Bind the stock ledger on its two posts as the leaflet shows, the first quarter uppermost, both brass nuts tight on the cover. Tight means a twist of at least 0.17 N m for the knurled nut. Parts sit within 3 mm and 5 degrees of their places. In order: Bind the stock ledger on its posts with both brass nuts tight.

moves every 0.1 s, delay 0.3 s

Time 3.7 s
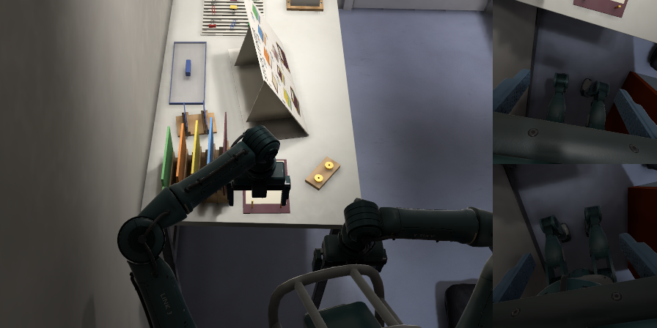C554 R553771376500600499600500501110e626728373 L508775423500600500600500501110e451733376

hold
L501495502502500500500
L503487505504499499500
L505474508508499498500
L507461511512499497500
L508452511515498497500e507479486
L508449510515497497500e508477484
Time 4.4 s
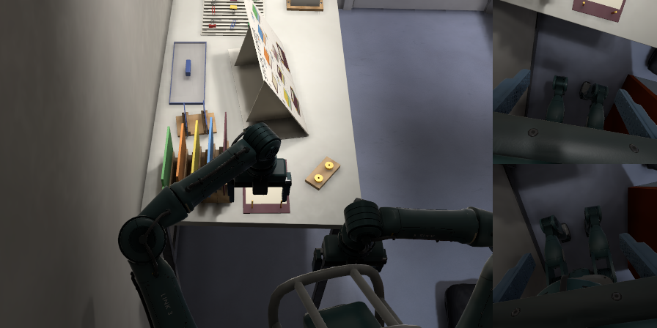C554 R553771376500600499600500501110e626728373 L509771425500600504600500502110e451732376

L506449507515497497500e507479484
L505449505515498496500e506481484
L505449502515498496500e506481483
L505448499514497496500e507481482
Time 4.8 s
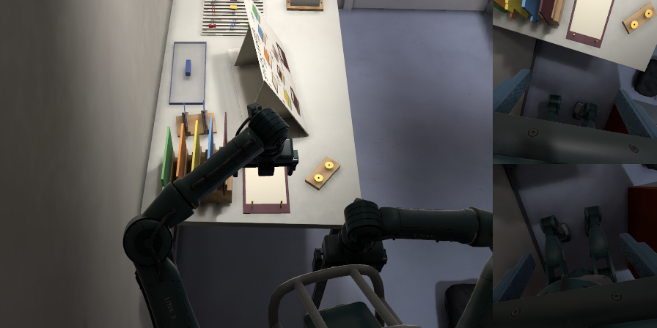C554 R553771376500600499600500501110e626728373 L511751430499597526600500505110e456724371

L504448496513497496500e507483482
L502449494513497496500e506484481
L501449491514497495500e504484480
L500449489514497495500e504484479
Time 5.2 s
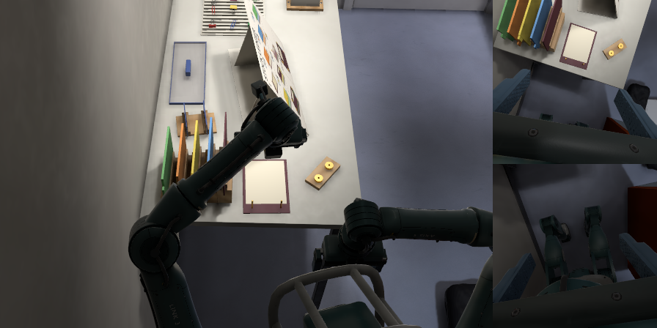C554 R553771376500600499600500501110e626728373 L513731431498590544600498508110e460716365

L499450486513497495500e505485479
L499451484512497495500e506486478
L498452482512497495500e506487478
L497453479512497495500e505487477
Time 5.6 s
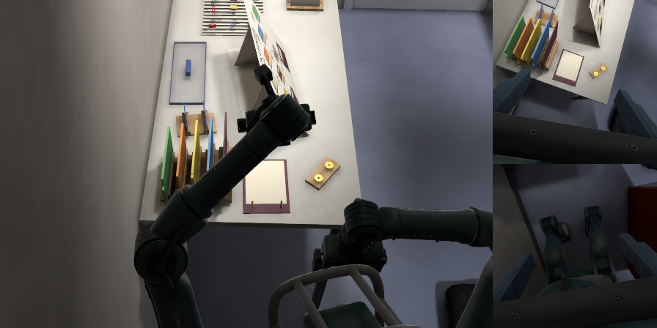C554 R553771376500600499600500501110e626728373 L514709427498578562599494512110e464709357

L496455477512497495500
L496456476511497495500
L496464479509497495500
L497475484507498497500
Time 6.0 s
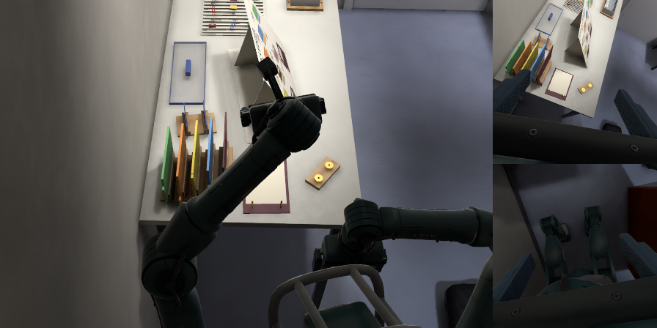C554 R553771376500600499600500501110e626728373 L515686418496564577598487515110e469703348

L498486491504499498500
hold
hold
hold
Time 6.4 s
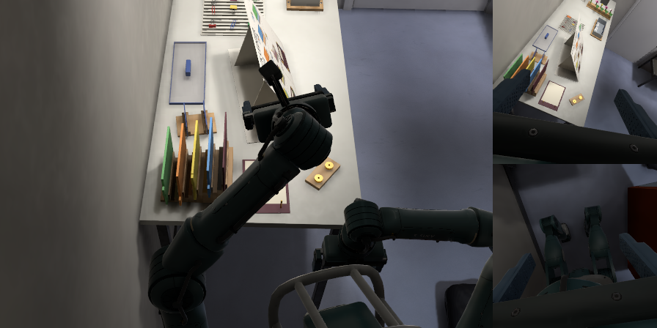C554 R553771376500600499600500501110e626728373 L516672409495553585597482516110e473700341

L500500500
B500500501
B500499506
B499499514
B498498524
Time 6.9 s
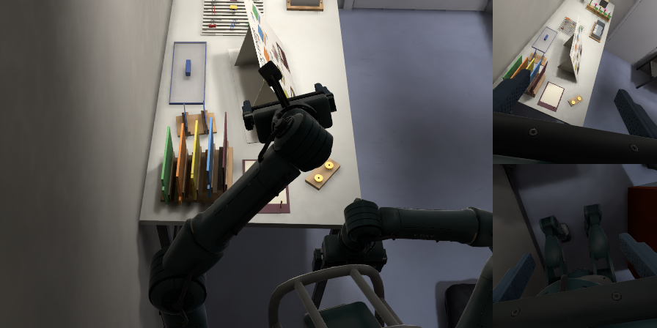C554 R553771376500600499600500501110e626728373 L516671409495552585597482517110e473699340

B497497533
B496495542
B496495551
B495494558
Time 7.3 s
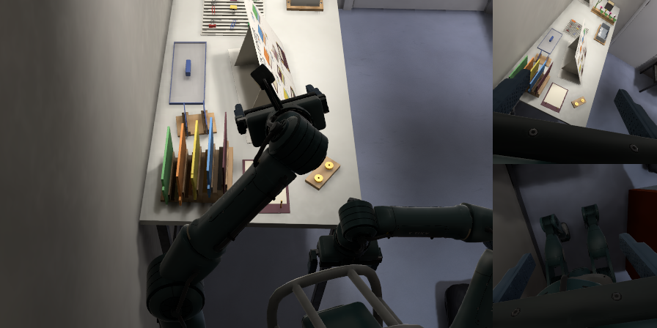C554 R550771376500600499600500506110e624728376 L511671407491552585596482522110e472699337

B495493564
B495493570
B494493575
B494492578
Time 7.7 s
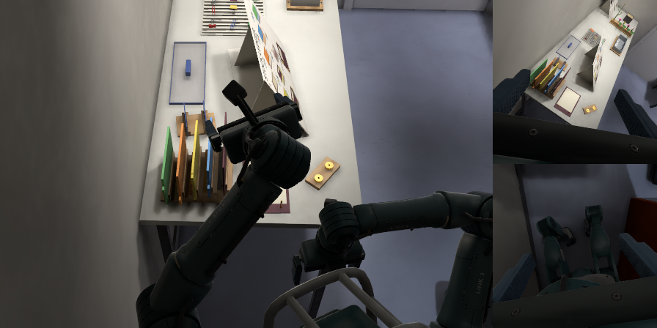C554 R541771375500600499598500522110e615728386 L497671400478552582591482536110e470699326

B494491580
B494491581
B493492581
B494492579
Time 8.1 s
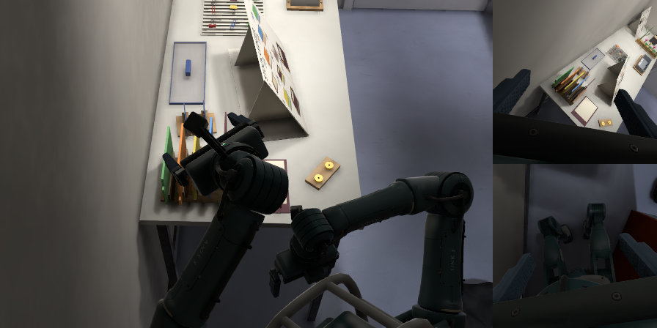C554 R528771371500600499590500543110e598728399 L480671385460552575581482556110e471699308

B494492577
B494493574
B495493569
B495494563
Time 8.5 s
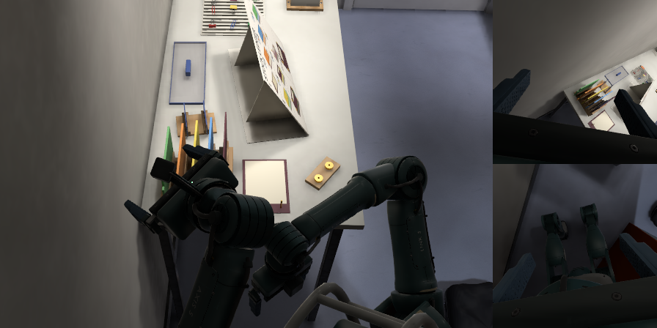C554 R516771364500600499577500564110e577728408 L466671366443552563565482574110e476699289

B496494556
B496495549
B497496541
B497497532
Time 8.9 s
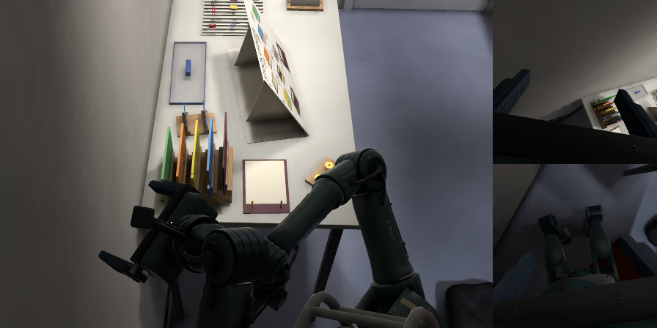C554 R508771356501600499563500578110e558728411 L458671349431552550549482586110e484699274

B498498522
B499499512
hold
hold
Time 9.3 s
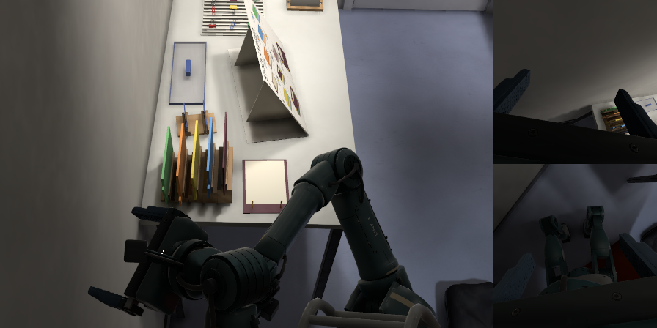C554 R504771352501600499554500584110e546728412 L456671338426552543539482590110e490699266

hold
hold
hold
E486501
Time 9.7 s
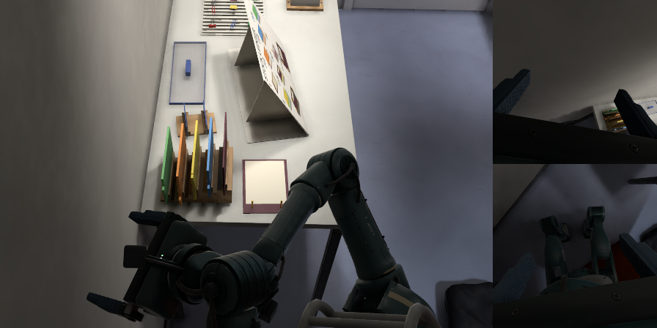C554 R503771351501600499552500585110e544728412 L455671336425552541537482591110e491699264

E459502
E424503
E395504
E378504
E378504
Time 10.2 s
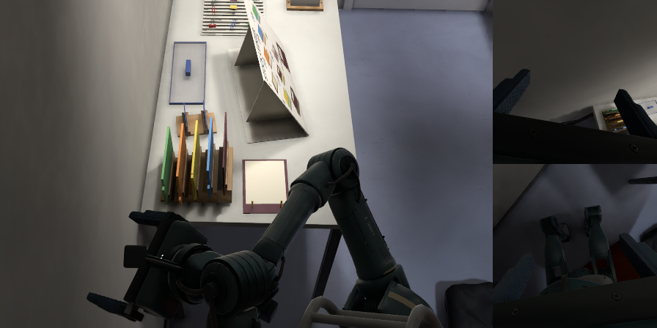C554 R503771351501600499552500585110e544728412 L455671336425552541537482591110e491699264

E395504
E427503
hold
hold
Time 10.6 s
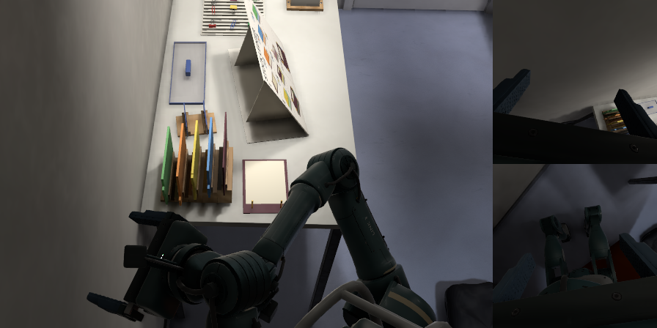C554 R503771351501600499552500585110e544728412 L455671336425552541537482591110e491699264

hold
hold
hold
hold
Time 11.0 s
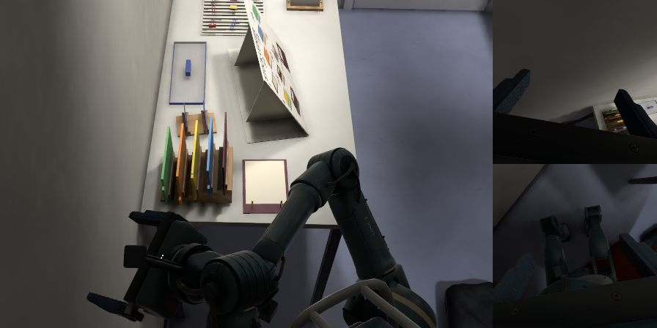C554 R503771351501600499552500585110e544728412 L455671336425552541537482591110e491699264

R501500501500501500500
R504501507500504500500
R509503515500510501500
R518507530500523501500
R527511543500536502500
R531513551499544503500e553517502
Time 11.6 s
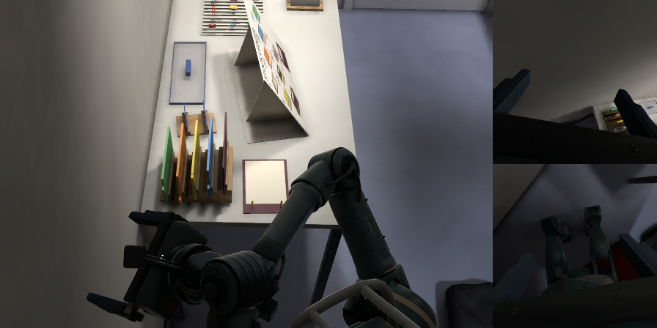C554 R503771352501600499554500584110e545728412 L455671336425552541537482591110e491699264

R532513553499547503500e552517497
R532512553500548503500
R531513551500549502500
R530514548500551502500
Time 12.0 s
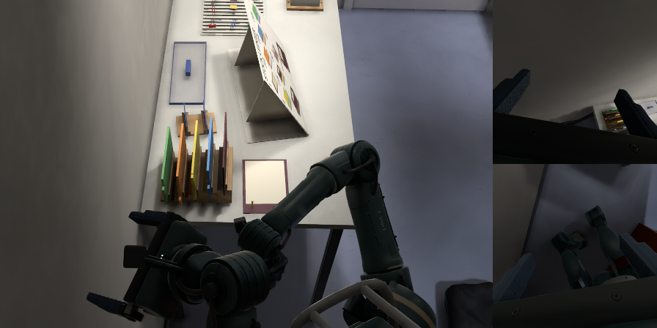C554 R505775371498600498587503549110e560734422 L455671337425552541537482591110e491699264

R527514544500551501500e526514493
R525514539499550501500e520511493
R523513535499550501500e516511495
R522514532499551500500e513509496
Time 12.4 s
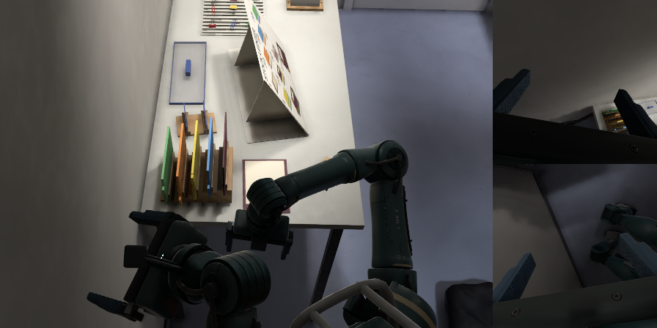C554 R507781394494600498599505487110e576743428 L455671337425552541537482591110e491699264

R520515530499551500500
R519516528499550500500
R519516526498550501500
R518516526499551501500
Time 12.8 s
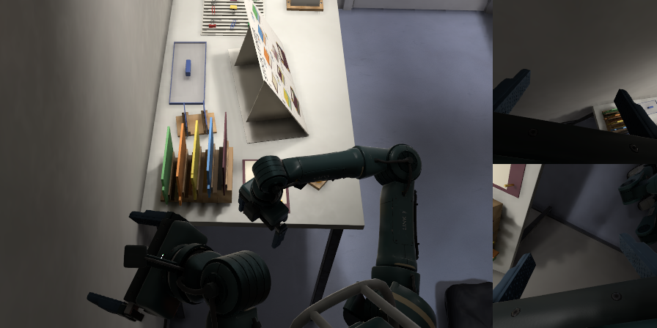C554 R510788415494600501555504417110e584748429 L455671337425552541537482591110e491699264

R518517526499551500500e503504499
R518517526498550500500e502502499
R518516527499550501500e502504500
R518518526499551501500e501505501
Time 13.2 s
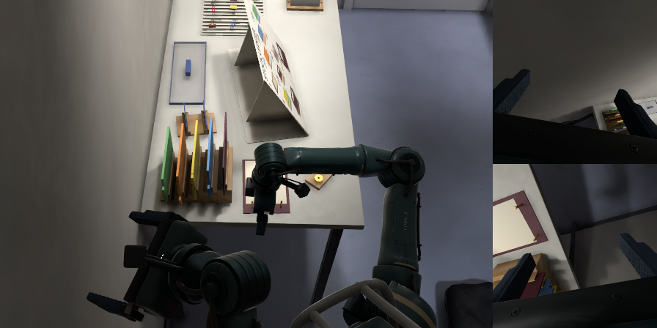C554 R512795429497600502482501402110e587752430 L455671337425552541537482591110e491699264

R518520526499551501500e500506502
R517523525499548501500e498505503
R515524522499543500500
R510520514500528500500
